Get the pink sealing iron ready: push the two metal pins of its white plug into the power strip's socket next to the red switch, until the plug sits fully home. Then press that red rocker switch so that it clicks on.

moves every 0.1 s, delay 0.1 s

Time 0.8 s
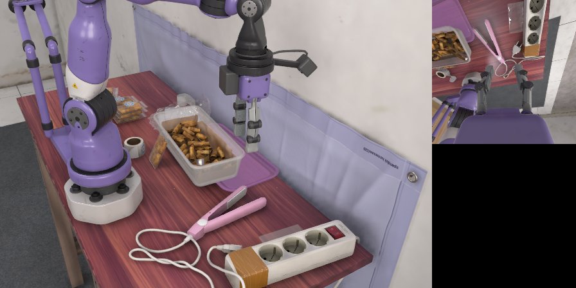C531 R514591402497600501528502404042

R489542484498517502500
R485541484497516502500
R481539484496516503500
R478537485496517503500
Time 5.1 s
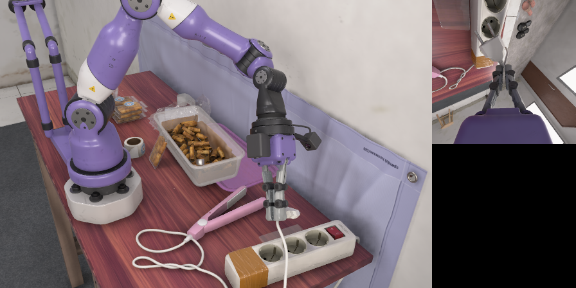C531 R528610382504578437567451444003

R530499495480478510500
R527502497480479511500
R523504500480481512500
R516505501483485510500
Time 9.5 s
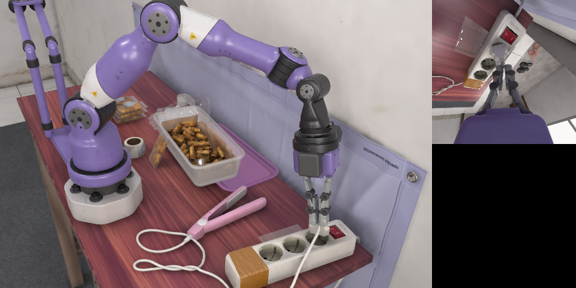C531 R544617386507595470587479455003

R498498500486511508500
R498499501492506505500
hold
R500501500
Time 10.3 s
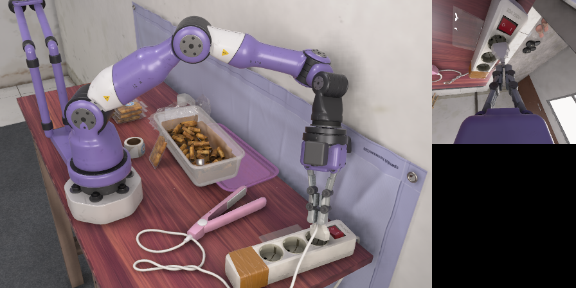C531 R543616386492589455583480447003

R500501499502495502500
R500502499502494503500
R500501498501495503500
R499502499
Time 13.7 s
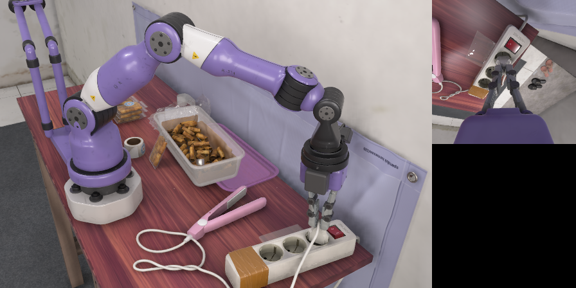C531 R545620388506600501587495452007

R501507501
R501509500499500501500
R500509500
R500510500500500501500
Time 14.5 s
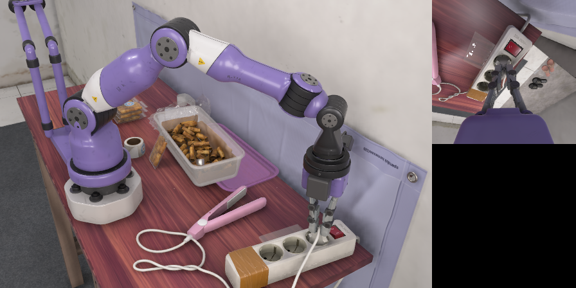C531 R545623388503600500588497452007

hold
hold
R500504500
R500500500500501500510
R500499500
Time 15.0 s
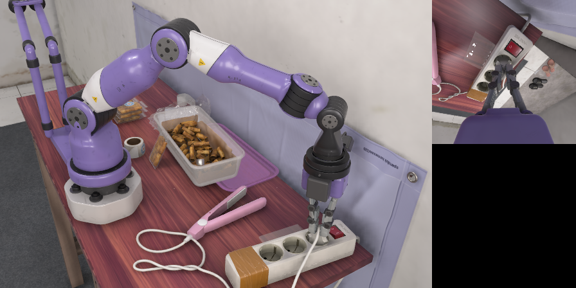C531 R545624388503600500587497452007

hold
hold
hold
hold
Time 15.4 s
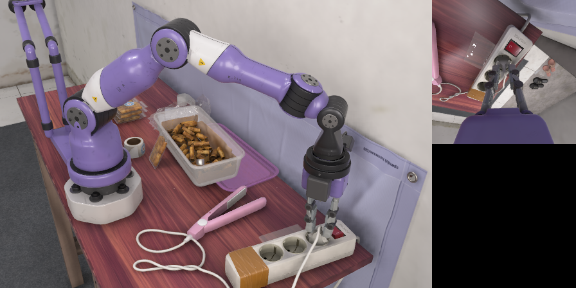C531 R545623388503600500587497451017

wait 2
R505497505499500499500
R510495509498500497500
R516494507496500494500
R520495503494500491500
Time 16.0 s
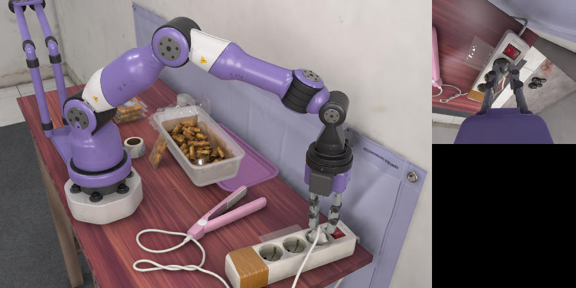C531 R548622390505600498587495451017

R520500498494500491500
R517504494495500492500
R511507494497500494500
R505508496
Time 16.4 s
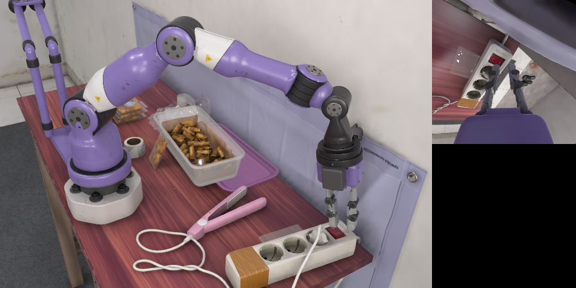C531 R556622390518598490585480452017

R501508498499500499500
R500507500
R500507500
R500506500
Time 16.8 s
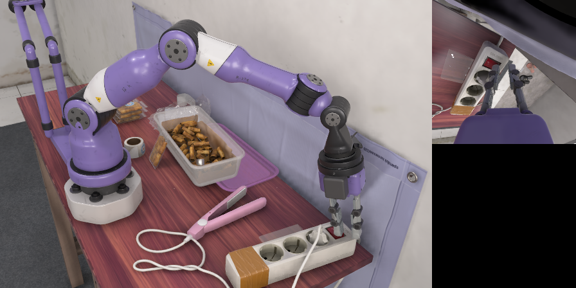C531 R557625389520597488585477453017

R500504500
hold
hold
R499492501
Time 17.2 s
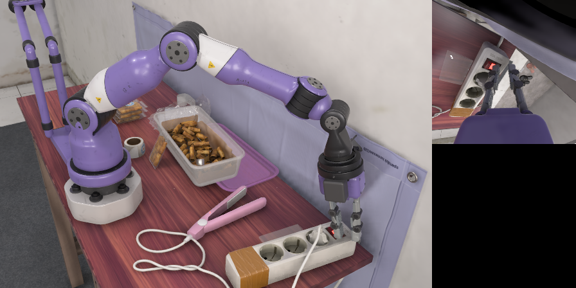C531 R557626389520597488585477453017

R497480502500500500533
R492470503
R487465504
R481465506
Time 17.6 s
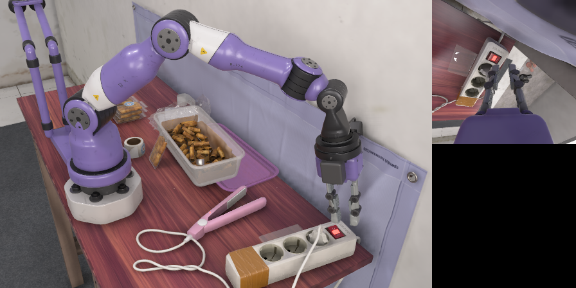C531 R555617390520597488585476453023

R477469508
R479477507
R483486505
R490493503
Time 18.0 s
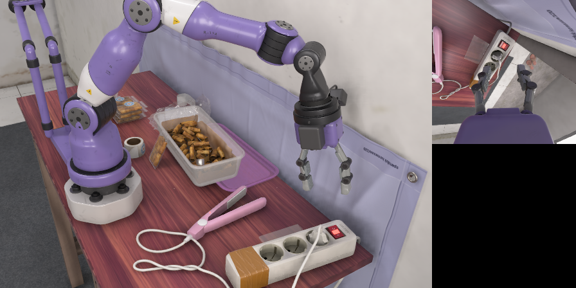C531 R546604393521597488585476453050

hold
hold
hold
hold
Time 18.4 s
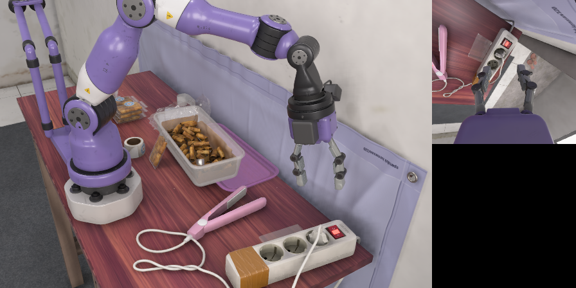C531 R544603393520597488585476453050

hold
hold
hold
hold
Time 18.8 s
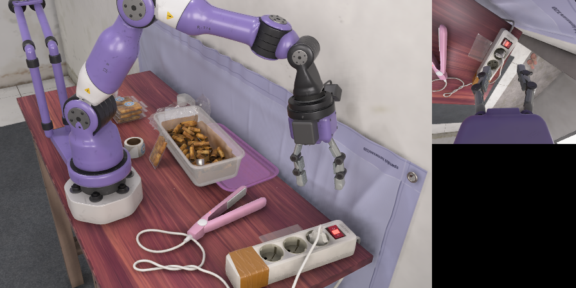C531 R544603393520597488585477453050

hold
hold
hold
hold
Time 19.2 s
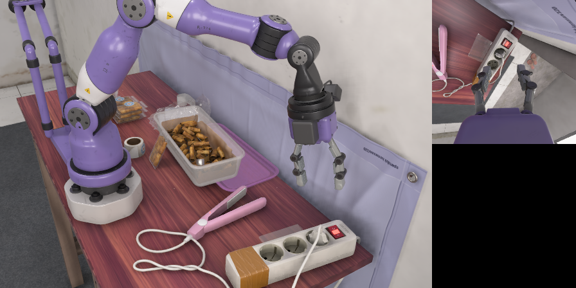C531 R544603393520597488585477453050

done
